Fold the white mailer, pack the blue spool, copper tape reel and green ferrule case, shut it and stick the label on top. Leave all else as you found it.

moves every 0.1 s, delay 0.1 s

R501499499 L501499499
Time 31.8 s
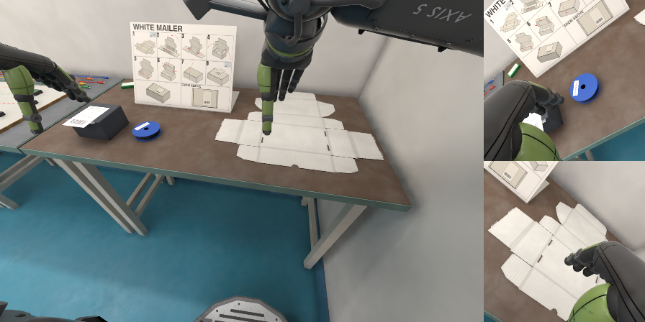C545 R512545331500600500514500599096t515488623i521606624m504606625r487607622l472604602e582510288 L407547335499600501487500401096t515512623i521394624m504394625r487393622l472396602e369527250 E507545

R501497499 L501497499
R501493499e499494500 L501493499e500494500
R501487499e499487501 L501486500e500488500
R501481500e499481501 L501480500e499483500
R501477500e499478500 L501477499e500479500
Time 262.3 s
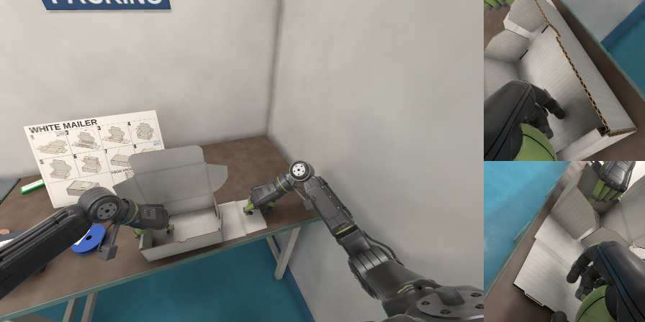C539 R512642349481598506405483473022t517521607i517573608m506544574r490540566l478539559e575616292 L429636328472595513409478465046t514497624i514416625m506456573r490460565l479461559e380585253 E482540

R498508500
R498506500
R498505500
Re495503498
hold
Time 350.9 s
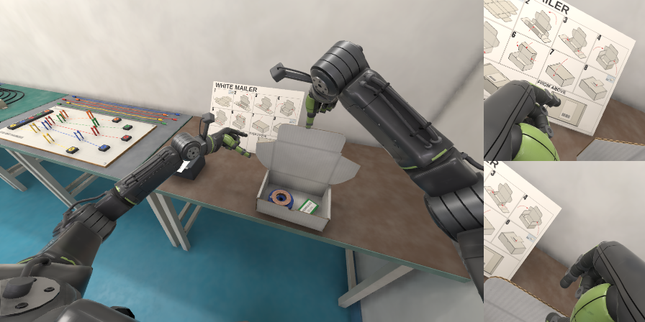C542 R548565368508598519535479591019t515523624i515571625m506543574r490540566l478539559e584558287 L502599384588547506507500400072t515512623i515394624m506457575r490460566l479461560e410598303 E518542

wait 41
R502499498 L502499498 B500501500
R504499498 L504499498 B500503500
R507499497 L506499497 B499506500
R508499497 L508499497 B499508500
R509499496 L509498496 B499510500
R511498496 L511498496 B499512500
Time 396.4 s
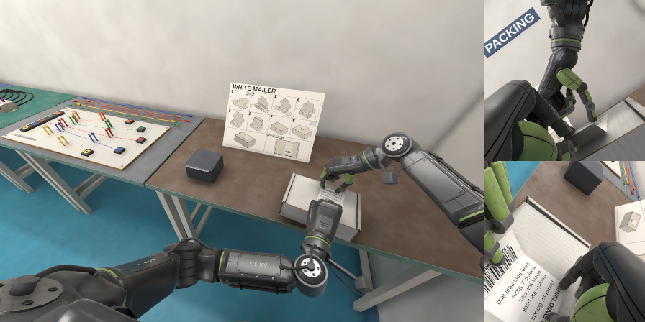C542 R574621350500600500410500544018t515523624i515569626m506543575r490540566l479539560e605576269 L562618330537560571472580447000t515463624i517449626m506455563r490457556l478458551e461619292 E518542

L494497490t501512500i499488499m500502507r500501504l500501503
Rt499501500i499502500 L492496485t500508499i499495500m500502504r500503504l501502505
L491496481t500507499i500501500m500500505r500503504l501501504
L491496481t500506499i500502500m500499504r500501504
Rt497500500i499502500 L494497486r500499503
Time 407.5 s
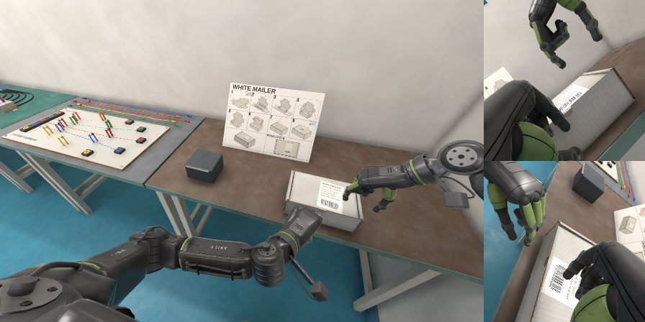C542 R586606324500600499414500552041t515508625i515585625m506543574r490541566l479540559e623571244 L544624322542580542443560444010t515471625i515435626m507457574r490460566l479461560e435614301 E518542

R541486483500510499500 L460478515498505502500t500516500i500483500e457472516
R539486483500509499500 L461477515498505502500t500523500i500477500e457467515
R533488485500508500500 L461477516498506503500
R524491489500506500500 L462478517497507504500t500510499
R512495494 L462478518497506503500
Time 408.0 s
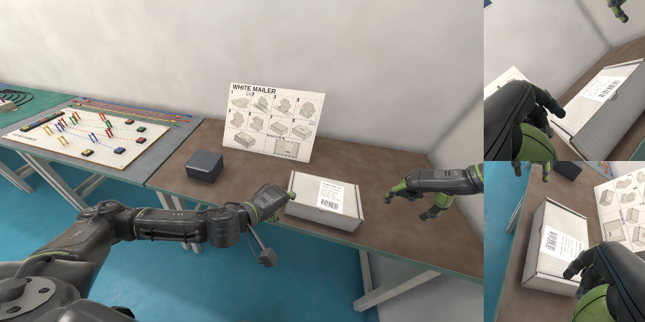C542 R605600317500600500423500564041t515508625i515585625m506543574r490541566l479540559e627567232 L526613330542583536435555447043t515493625i515413626m507457574r490460566l479461560e416600307 E518542

R503498498 L464479517498506503500
L470483514498505503500
L477487510498504502500
L487492505
hold
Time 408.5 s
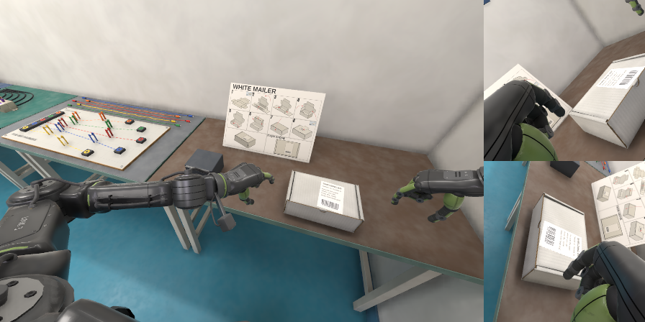C542 R607600316500600499424501565041t515508625i515585625m506543574r490541566l479540559e628566230 L510604337541587528428550451045t515494624i515412626m507457574r490460566l479461560e397580307 E518542

hold
R500498499500501500500
hold
hold
hold
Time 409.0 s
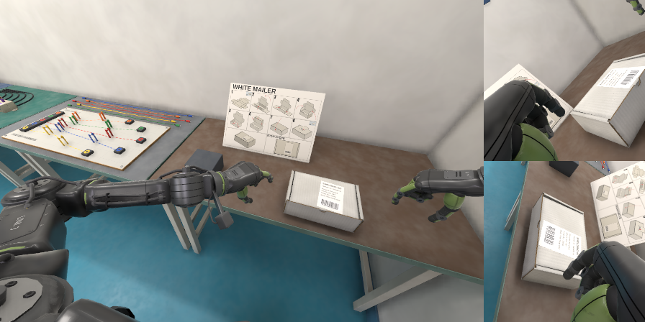C542 R607600316500600499425501566041t515508625i515585625m506543574r490541566l479540559e628566230 L510604337541587528428550451045t515494624i515412626m507457574r490460566l479461560e396579306 E518542

hold
hold
hold
hold
hold
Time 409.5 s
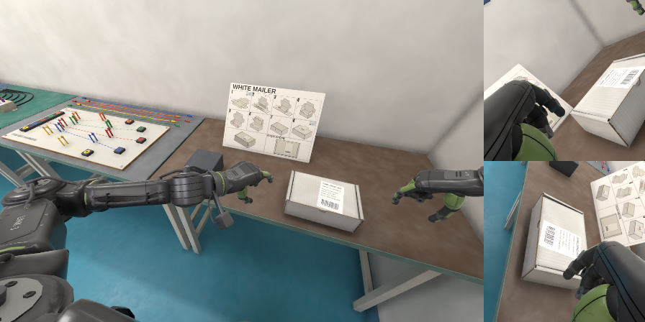C542 R607600316500600499425501566041t515508625i515585625m506543574r490541566l479540559e628566230 L510604337541587528428550451045t515494624i515412626m507457574r490460566l479461560e396579306 E518542

hold
hold
hold
hold
hold
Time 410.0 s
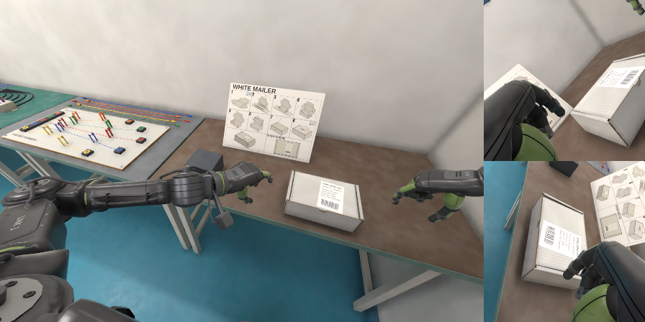C542 R607600316500600499425501566041t515508625i515585625m506543574r490541566l479540559e628566230 L510604337541587528428550451045t515494624i515412626m507457574r490460566l479461560e396579306 E518542

done
